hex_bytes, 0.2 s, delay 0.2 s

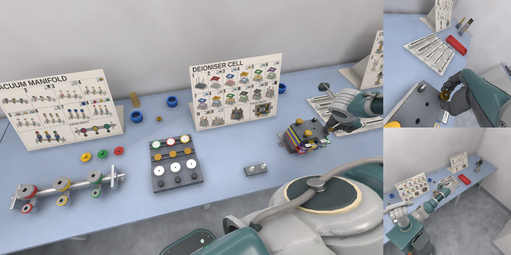R 555 584 400, 0 100 1, 96 0 28, 16, tips 14 26 124, 25 57 126, 6 57 125, -10 41 57, -22 41 51. Base. Head -27 55. Camera 714, 0 82 57, 100 0 0

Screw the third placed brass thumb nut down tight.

8008008007FA80D94CFFE8138387DF7FA7E47EF7FD7E77F2800800800800800800800800800800800
